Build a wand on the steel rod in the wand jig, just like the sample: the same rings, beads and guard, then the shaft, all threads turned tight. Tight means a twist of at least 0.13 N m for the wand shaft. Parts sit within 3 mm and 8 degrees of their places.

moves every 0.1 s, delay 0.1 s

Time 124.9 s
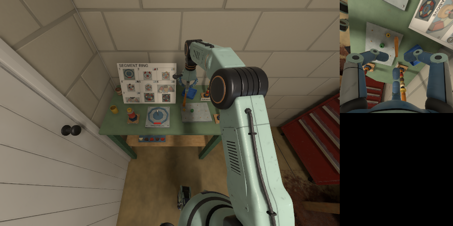C554 R529628392500600500516500599037t500473633i523513632m477513632e541550307

R501517501t500508496i491495495m509495495
R501526501t500502499i498499499m502499499
R500533501t500507497i491495495m510495495
R500537501t500500502i501501503m499501503
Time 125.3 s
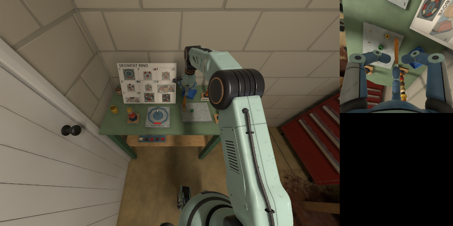C554 R529637392500600500516500599027t500478630i518511630m482510630e541552308

R500537500t500503500i495497499m505497499
R500530500t500497503i504502504m497502504
R500520500t500498501i503501502m497502502
R500509500t500498501
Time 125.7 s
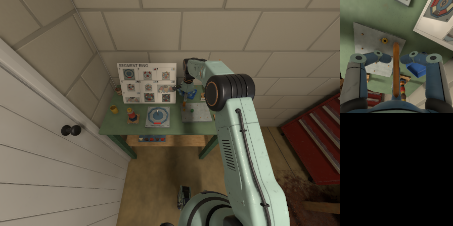C554 R529651392500600500516500599023t500479632i516510631m484509631e541558311

Rm498501501
hold
hold
Rt500505500i496498500m504497500
hold
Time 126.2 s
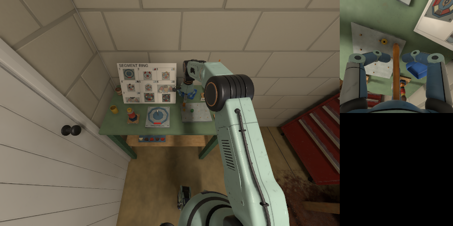C554 R529653392500600500516500599028t500478632i519511632m481511633e541559311

Rt500505500m504497500
Rt500504500i496498500m504498500
Ri496498500m504498500
Rt500503500m504498500
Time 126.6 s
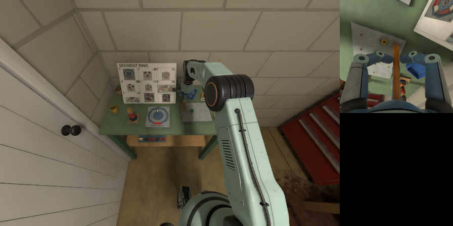C554 R529653392500600500516500599016t500484632i514508632m486508633e541559311

Rt500504500i496498500m504498500
Ri496498500m504498500
Rt500500499i498499499m502499498
Rt500503497i494496495m507496494
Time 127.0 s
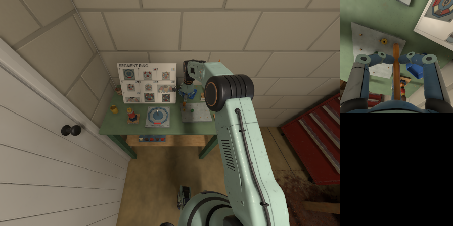C554 R529653392500600500516500599010t500487633i512507633m489506634e541559311

Rt500507494i490494491m511494490
Rt500509495i489494491m512493491
R500496500t500508495
R500489500
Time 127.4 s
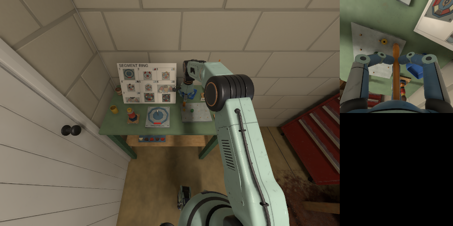C554 R529652392500600500516500599009t500487632i511506632m490506632e541559311

R503481499
R508475498
R519479495
R532489490
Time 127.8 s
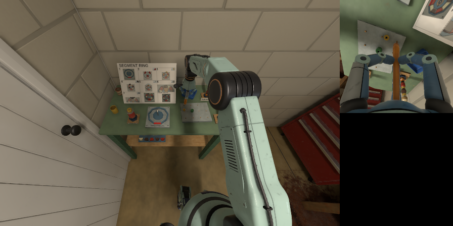C554 R534643391500600501516499599009t500487632i511506632m490506632e543553309

R535501489
R529512491
R519518494
R508521497
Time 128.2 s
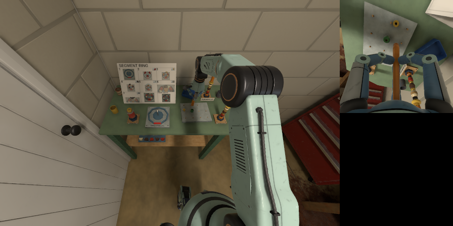C554 R545646387500600500516500599009t500487632i511506632m490506632e548549307

R502518499
R500513500
R500507501
hold
